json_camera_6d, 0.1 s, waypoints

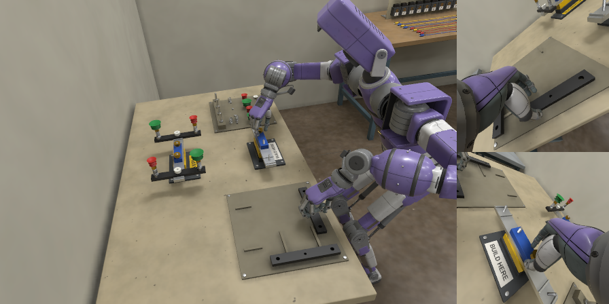R 135 -86 1306, 9 79 60, -73 46 -50, 19, tips 15 23 124, 15 70 126, 7 44 74, -10 40 66. L 279 187 1021, 9 79 60, 99 -15 4, 42, tips 15 -19 124, 24 -75 125, 6 -76 125, -10 -40 66. Base. Camera 825, -9 -79 -60
{"right": {"position": [0.135, -0.086, 1.306], "rotation": [0.678, 0.396, -0.619, -0.730, 0.464, -0.502], "gripper": 0.019, "thumb": [0.015, 0.023, 0.124], "index": [0.015, 0.070, 0.126], "middle": [0.007, 0.044, 0.074], "ring": [-0.010, 0.040, 0.066]}, "left": {"position": [0.279, 0.187, 1.021], "rotation": [-0.125, -0.592, 0.796, 0.988, -0.149, 0.044], "gripper": 0.042, "thumb": [0.015, -0.019, 0.124], "index": [0.024, -0.075, 0.125], "middle": [0.006, -0.076, 0.125], "ring": [-0.010, -0.040, 0.066]}, "base": [0.000, 0.000, 0.000]}

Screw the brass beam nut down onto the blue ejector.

{"right": {"position": [0.148, -0.086, 1.302], "rotation": [0.675, 0.389, -0.627, -0.731, 0.466, -0.498], "gripper": 0.020, "thumb": [0.015, 0.023, 0.124], "index": [0.015, 0.070, 0.126], "middle": [0.007, 0.044, 0.074], "ring": [-0.010, 0.040, 0.066]}, "left": {"position": [0.279, 0.187, 1.021], "rotation": [-0.125, -0.592, 0.796, 0.988, -0.149, 0.044], "gripper": 0.042, "thumb": [0.015, -0.018, 0.124], "index": [0.024, -0.076, 0.125], "middle": [0.006, -0.075, 0.125], "ring": [-0.010, -0.040, 0.066]}, "base": [0.000, 0.000, 0.000]}
